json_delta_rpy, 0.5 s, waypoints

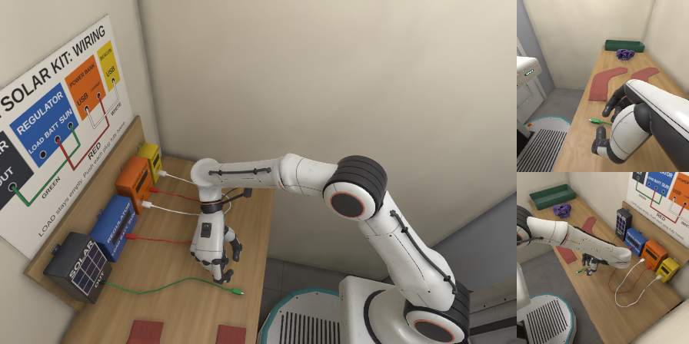R 520 -75 78, -52 10 -85, 17 98 1, 12, tips 24 43 155, 25 91 157, 9 62 105, -14 57 94, -30 56 85. Camera 530 238 892, -2 -66 -75, -97 -15 16

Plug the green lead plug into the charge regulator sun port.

{"arm": {"position": {"x": -6.6, "y": 3.9, "z": -18.8}, "rotation": {"roll": 0.4, "pitch": 1.7, "yaw": 1.1}, "thumb": {"thumb_x": 0.0, "thumb_y": 0.4, "thumb_z": 0.0}, "index": {"index_x": -0.1, "index_y": 0.0, "index_z": -0.1}, "middle": {"middle_x": -0.1, "middle_y": -0.3, "middle_z": -0.5}, "ring": {"ring_x": 0.0, "ring_y": -0.2, "ring_z": -0.5}, "little": {"little_x": 0.3, "little_y": 0.0, "little_z": 0.1}}}
